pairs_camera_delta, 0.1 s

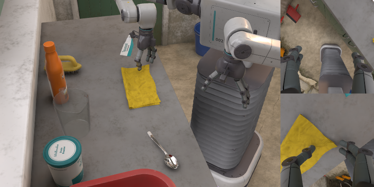R 20 -134 1405, -2 78 62, 57 -50 65, 62, tips 0 -40 145, 12 39 146, -12 39 147. L 286 4 1071, 1 76 65, -84 -35 42, 126, tips 0 75 146, 12 -74 147, -12 -74 147. Camera 843, -1 -76 -65

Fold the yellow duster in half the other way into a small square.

R: position x=+0 y=+11 z=+8 rotation rx=-0.1 ry=-0.1 rz=-0.1 grip=+1 thumb thumb_x=+0 thumb_y=+0 thumb_z=+0 index index_x=+0 index_y=+1 index_z=+0 middle middle_x=+0 middle_y=+1 middle_z=+0 | L: position x=+0 y=+0 z=+0 thumb thumb_x=+0 thumb_y=+0 thumb_z=+0
